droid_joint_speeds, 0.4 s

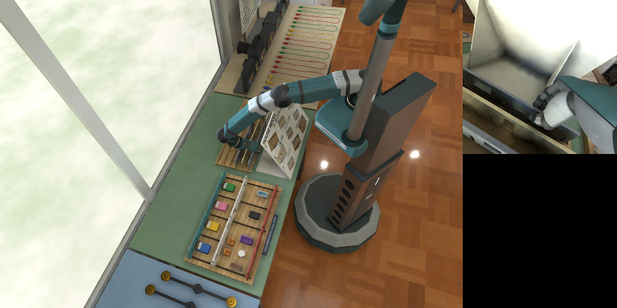R joints -58 87 47 87 -151, 338 397 846, 18 -27 -95, -81 -58 1, 14, tips 15 32 124, 21 61 126, 4 62 125. Torso joints 797. Base. Camera -485 886 2203, 53 -23 -82, -55 -83 -12

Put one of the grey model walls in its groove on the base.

[0.00, 0.00, 0.00, 0.00, 0.00, 0.98, 0.000, 0.015, 0.000, 0.000, -0.023, -0.001, 0.000, -0.021, 0.000, 0.000, 0.000, 0.000, 0.000]
